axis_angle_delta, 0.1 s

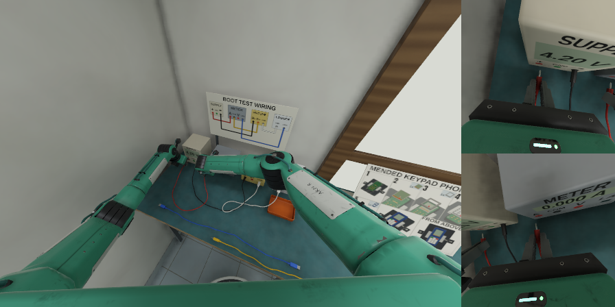R 724 116 45, 48 3 -88, -39 -89 -24, 11. L 793 265 43, 39 -18 -90, -41 -91 1, 11. Base. Camera 139 -1 775, 71 -3 -71, -3 -100 0

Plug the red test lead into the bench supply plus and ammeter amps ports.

right position: -0.1 -0.2 0.1; gripper: 0.0
left position: 0.0 -0.1 0.0; gripper: 0.0
base: 0.0 0.0 0.0
